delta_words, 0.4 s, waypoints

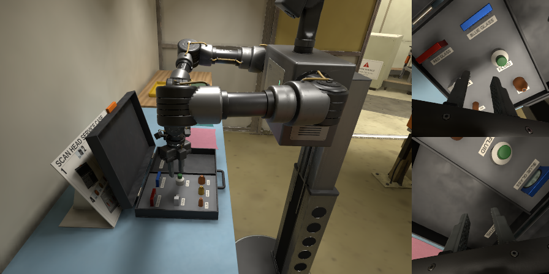R -103 577 925, 0 100 0, -71 0 -71, 36. L -94 576 782, 0 100 0, 73 0 68, 35. Base. Camera 697, 2 47 88, 100 -3 0

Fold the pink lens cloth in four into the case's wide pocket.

R right 1 near 2 tipaway 0 L down 1 near 2 tipaway 0 B398510381
